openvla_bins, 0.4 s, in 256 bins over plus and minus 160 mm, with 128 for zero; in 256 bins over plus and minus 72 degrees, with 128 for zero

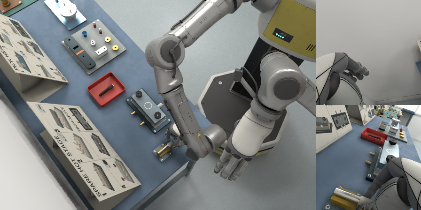R 51 151 1296, -27 55 79, -62 -73 30, 2, tips 16 37 133, 17 61 135, 7 48 70, -11 45 61. L 182 111 817, -2 40 92, 48 -80 36, 104, tips 9 10 133, 25 -112 135, 7 -113 135, -11 -113 131. Camera 1280, 3 -40 -92

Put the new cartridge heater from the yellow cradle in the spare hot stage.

128 100 96 127 126 128 0 128 128 128 128 128 128 128 129 128 128 129 128 128 128 128 128 128 128 255 128 128 128 128 128 128 128 128 128 128 128 128
